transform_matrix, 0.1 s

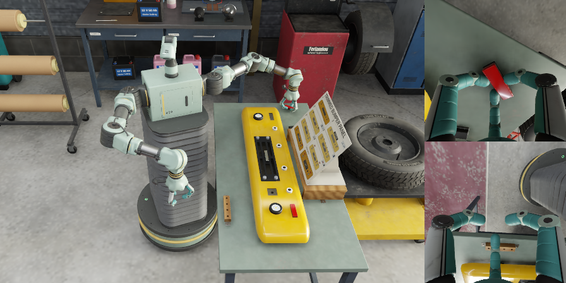R 554 -131 128, 0 0 -100, -71 70 0, 38, tips 0 -27 133, 23 14 133, -23 14 132. L -39 777 0, 0 0 -100, -60 80 0, 25, tips 0 24 133, 15 -10 132, -16 -10 132. Base. Camera 1612 -380 1382, -71 27 -65, 34 94 2
right matrix: -0.701 -0.714 -0.001 0.554 -0.714 0.701 -0.002 -0.131 0.002 0.000 -1.000 0.128; gripper: 0.038; thumb: 0.000 -0.027 0.133; index: 0.023 0.014 0.133; middle: -0.023 0.014 0.132
left matrix: -0.803 -0.596 -0.002 -0.039 -0.596 0.803 -0.002 0.777 0.003 -0.001 -1.000 0.000; gripper: 0.025; thumb: 0.000 0.024 0.133; index: 0.015 -0.010 0.132; middle: -0.016 -0.010 0.132
base: 0.000 0.000 0.000

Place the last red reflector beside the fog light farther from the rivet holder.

right matrix: -0.700 -0.714 -0.001 0.554 -0.714 0.700 -0.001 -0.132 0.001 0.000 -1.000 0.128
left gripper: 0.010; thumb: 0.000 0.021 0.131; index: 0.013 -0.007 0.131; middle: -0.014 -0.008 0.130
